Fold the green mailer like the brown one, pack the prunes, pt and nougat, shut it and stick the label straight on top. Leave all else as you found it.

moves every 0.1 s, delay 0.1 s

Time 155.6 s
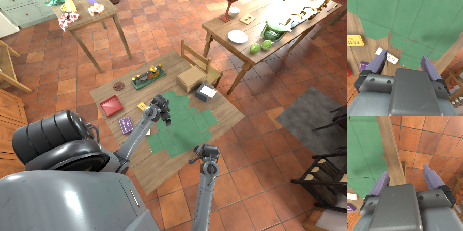C565 R545712275500600500559500419094e521649188 L485698336500600500559500419094e438651259 E554565

hold
R500497500 L500497500
R500490500e500491500 L500490500e500491500
R500483500e500482500 L500483500e500482500
R500481501e500478500 L500481500e500478500
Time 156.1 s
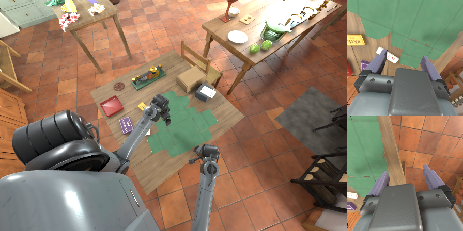C565 R545711275500600500559500419094e520651188 L485698336500600500559500419094e438653259 E554565

R500485500e500482500 L500485500e500482500
R500492500e500491500 L500492500e500491500
Re500498500 L500498500
hold
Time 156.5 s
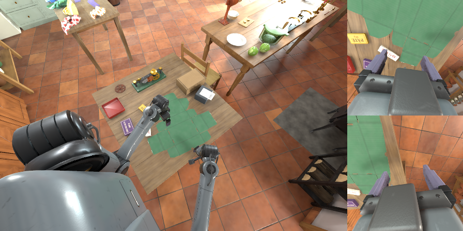C565 R545712275500600500559500419094e520649188 L485699336500600500559500419094e438651259 E554565

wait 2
B500500501
B502498506
B505495513
B509492521
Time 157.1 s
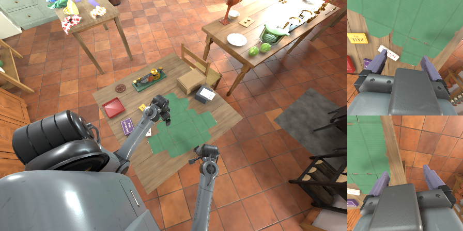C565 R545712275500600500559500419094e521649189 L485698336500600500559500419094e438651259 E554565

B512490528
B515488535
B517485542
B520483549
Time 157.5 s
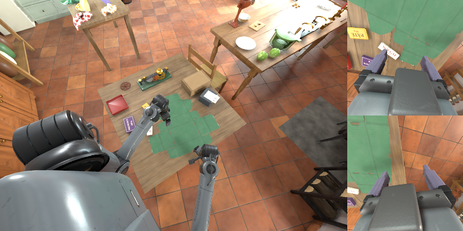C565 R545712275500600500559500419094e522649189 L485698336500600500559500419094e438651258 E554565

B523481555
B525479560
B527477565
B529476570
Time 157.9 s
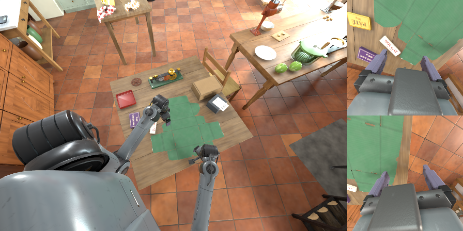C565 R545712275500600500559500419094e521649188 L485698336500600500559500419094e438651259 E554565

B531475573
B532474577
B533473579
B534473581
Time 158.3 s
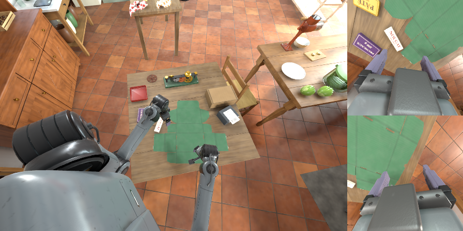C565 R545712275500600500559500419094e524649190 L485698336500600500559500419094e439651258 E554565

B535472582
B535472583
B535472583
B534473581
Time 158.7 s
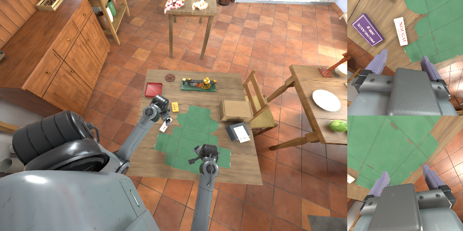C565 R545712275500600500559500419094e524649190 L485698336500600500559500419094e439651258 E554565

B534473579
B533474577
B531475574
B529476570
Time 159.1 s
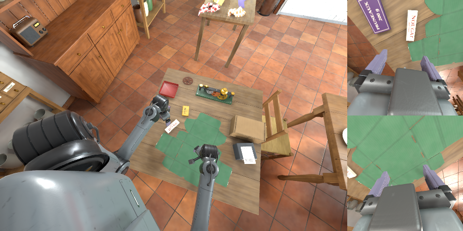C565 R545712275500600500559500419094e520649189 L485698336500600500559500419094e438651259 E554565

B528477566
B526479561
B523481556
B520483550
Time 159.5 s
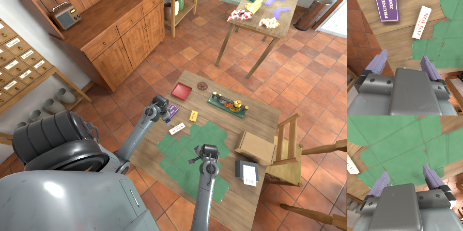C565 R545712275500600500559500419094e522649189 L485698336500600500559500419094e438651258 E554565

B517485543
B515487536
B512490529
B509492522
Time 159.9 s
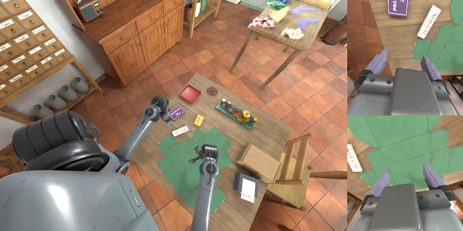C565 R545712275500600500559500419094e520649189 L485698336500600500559500419094e438651259 E554565

B506495515
B503497507
hold
hold
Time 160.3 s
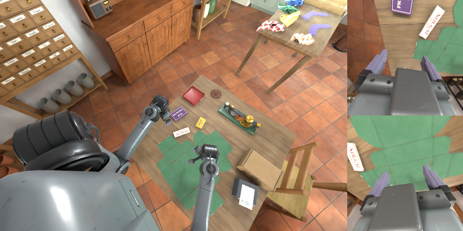C565 R545712275500600500559500419094e520649188 L485698336500600500559500419094e438651259 E554565

hold
hold
E496500
E478501
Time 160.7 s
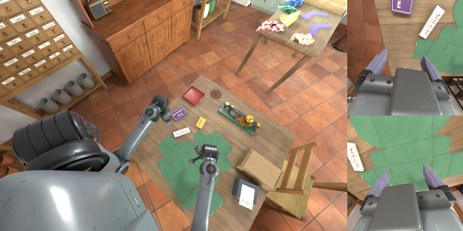C565 R545712275500600500559500420094e521649189 L485698336500600500559500419094e438651259 E553565

E448504
E413506
E385508
E369509
